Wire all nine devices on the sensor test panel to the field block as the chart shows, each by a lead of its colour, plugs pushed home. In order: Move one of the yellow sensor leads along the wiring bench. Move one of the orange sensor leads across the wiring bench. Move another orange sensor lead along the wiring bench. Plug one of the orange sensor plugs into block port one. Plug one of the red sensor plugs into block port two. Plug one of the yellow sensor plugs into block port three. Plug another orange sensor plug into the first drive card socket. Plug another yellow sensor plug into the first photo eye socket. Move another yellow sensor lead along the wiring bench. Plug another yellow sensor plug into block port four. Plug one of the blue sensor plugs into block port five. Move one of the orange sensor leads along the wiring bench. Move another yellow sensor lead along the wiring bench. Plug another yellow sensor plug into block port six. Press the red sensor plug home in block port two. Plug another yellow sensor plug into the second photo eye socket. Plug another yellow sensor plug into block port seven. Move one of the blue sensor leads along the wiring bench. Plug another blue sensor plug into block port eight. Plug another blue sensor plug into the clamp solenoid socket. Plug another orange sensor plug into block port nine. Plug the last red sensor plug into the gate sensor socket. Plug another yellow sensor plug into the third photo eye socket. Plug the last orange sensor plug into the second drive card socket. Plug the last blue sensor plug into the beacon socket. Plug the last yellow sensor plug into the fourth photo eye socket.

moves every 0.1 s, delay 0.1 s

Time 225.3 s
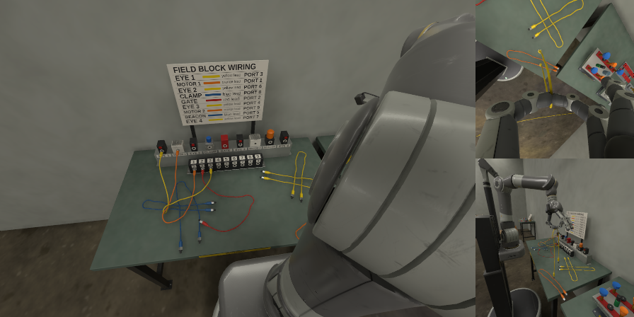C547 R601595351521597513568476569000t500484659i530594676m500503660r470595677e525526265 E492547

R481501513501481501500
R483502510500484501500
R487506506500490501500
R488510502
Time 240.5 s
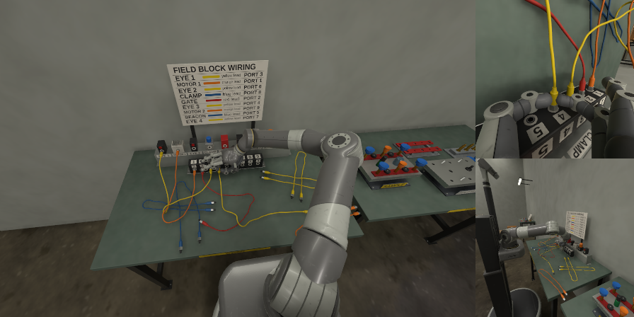C547 R474696410438579495422438492005t500483657i530595676m500512660r470595676e579601350 E492547

R499500504
R500500500t500510495m500482490
Rt500504498m500493497
Rt500499500m500501500
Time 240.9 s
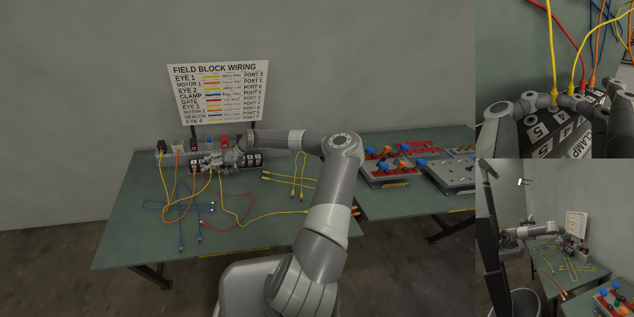C547 R474696410438579496422438492005t500483657i530595676m500512660r470595676e580600349 E492547

Rt500498500m500502500
Rt500497500m500503500
R499500500t500496500m500503500
Rt500491500i500514493m500509500r500514493
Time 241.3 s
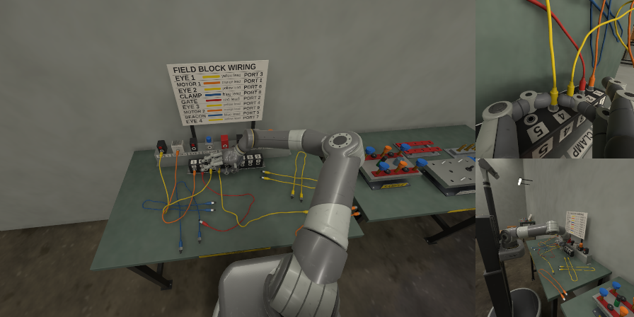C547 R474696410438579496422438492011t500481657i530595676m500515660r470595676e580600349 E492547

Ri500517491r500520489
Rt500497501i500520488m500505500r500522486
Ri500516489r500515489
Ri500512491r500510492
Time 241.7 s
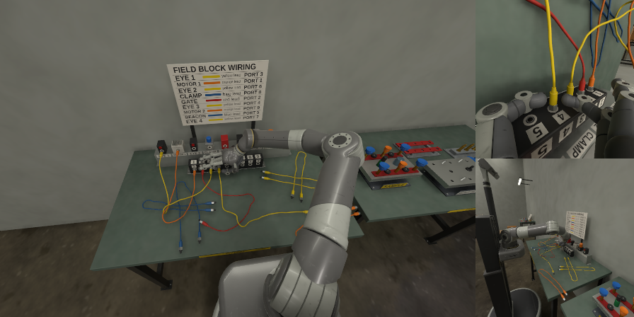C547 R474696410438579496422438492025t500474658i530614665m500522660r470616664e579600349 E492547

Rt500501500i500507494r500506495
Rr500504497
R502498497i500502498
R504495494r500501499
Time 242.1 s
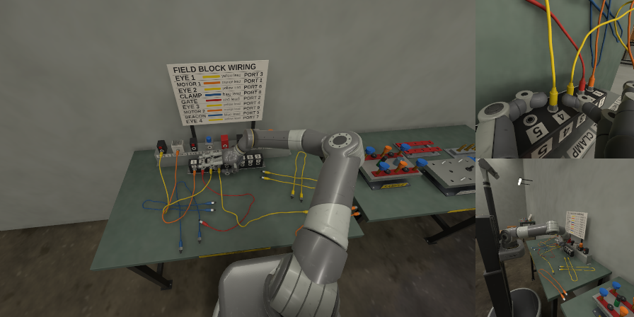C547 R474696409438579496422438492024t500475658i530623658m500522660r470624657e580600348 E492547

R507487488500500498500i500501499
R508481482500500495500
R505475474501503492500
R500473468501508491500
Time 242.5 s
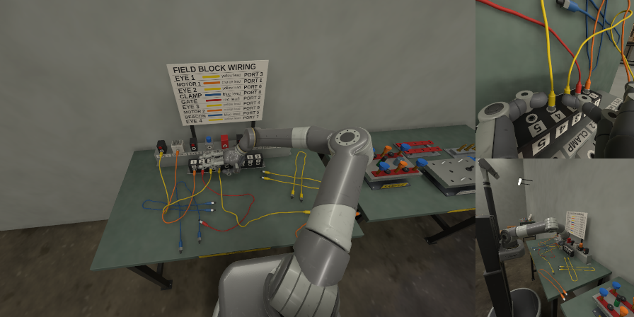C547 R477691404441581496420441492024t500475658i530624657m500522660r470624657e581592345 E492547

R496478470500514492500
R493486474499518494500
R491489476499520495500
R490490477499521496500
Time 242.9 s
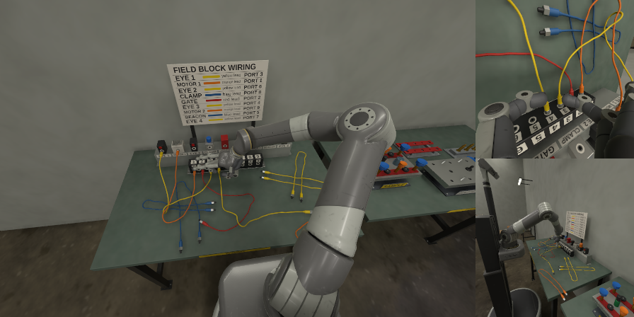C547 R475681391453588509413452512024t500475658i530624657m500522660r470624657e569561332 E492547

R490492478499521496500
R490494480499521497500
R490495481499521497500e448467471
R491495481499521497500e451473471
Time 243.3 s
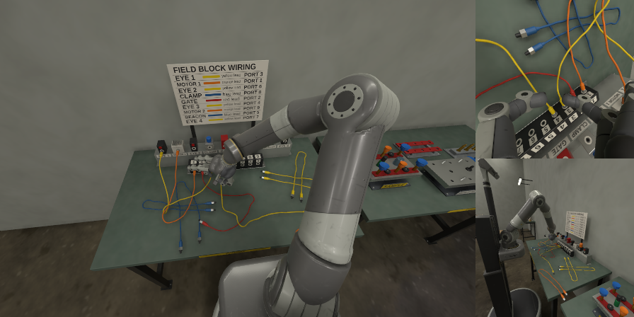C547 R472678382461590520418456538024t500475658i530624657m500522660r470624657e552546324 E492547

R492496483499519497500e455479473
R492497484499518498500e460484475
R492498484499517498500e465489477
R492498485498517498500e469492479
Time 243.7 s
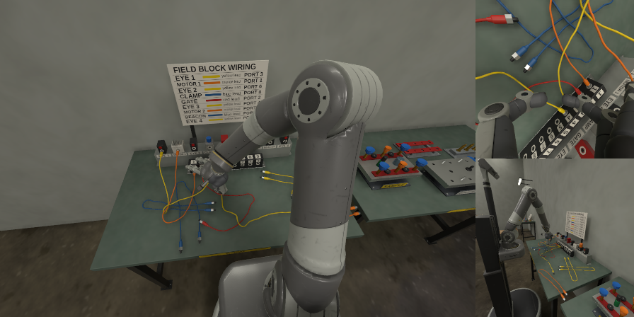C547 R468677375472591529432460561024t500475658i530624657m500522660r470624657e533537312 E492547

R492498485498517498500e473494482
R491499482498520497500e478496485
R490499479498523497500e480498487
R489500478498525498500
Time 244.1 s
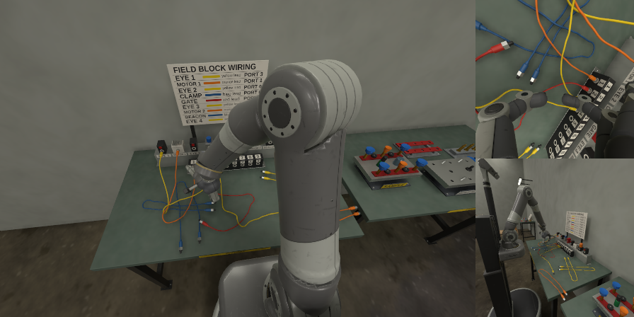C547 R464676366485593533455464582024t500475658i530624657m500522660r470624657e519534302 E492547

R488500477497526498500
R484500470495533498500
R481501462494542499500
R478502457494547499500
